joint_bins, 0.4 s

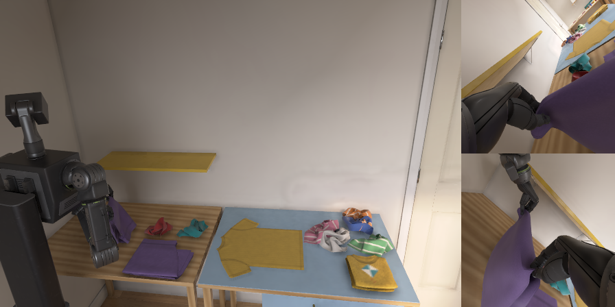R joints -12 12 -54 127 -42 -75 48, 331 -2 1024, 26 0 -96, 96 7 26, 0, tips 8 36 104, 17 44 106, 4 50 105, -10 41 101, -23 40 92. L joints 6 13 -8 102 44 -55 -41, 527 128 1024, 32 -18 -93, -67 66 -35, 2, tips 17 -30 106, 16 -47 107, 2 -41 107, -10 -38 102, -24 -40 92. Torso joints 939. Base. Camera -815 -1114 1906, 87 33 -36, 33 -94 -5

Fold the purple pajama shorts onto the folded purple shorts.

126 129 146 146 146 134 91 0 128 128 128 128 128 128 128 128 128 128 128 128 128 128 128 124 128 129 147 111 131 156 0 128 128 128 128 128 128 128 128 128 128 128 128 128 128 128 128 128 128 128
